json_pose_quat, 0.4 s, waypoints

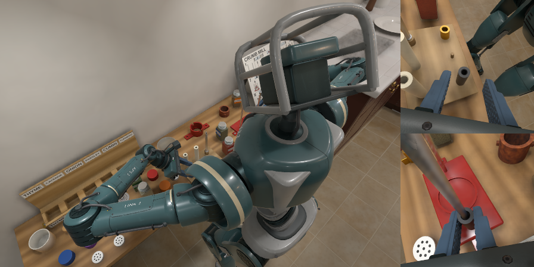R 367 -376 60, 19 67 -72, 96 -26 0, 18. L 295 129 105, -34 -61 -71, -87 49 0, 46. Base. Camera -134 387 905, 52 -39 -76, -64 -77 -4
{"right": {"position": [0.367, -0.376, 0.060], "rotation": [0.226, -0.736, -0.563, -0.300], "gripper": 0.018}, "left": {"position": [0.295, 0.129, 0.105], "rotation": [0.328, 0.469, -0.798, 0.191], "gripper": 0.046}, "base": [0.000, 0.000, 0.000]}

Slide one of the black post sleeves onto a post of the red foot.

{"right": {"position": [0.368, -0.377, 0.058], "rotation": [0.222, -0.738, -0.564, -0.297], "gripper": 0.028}}
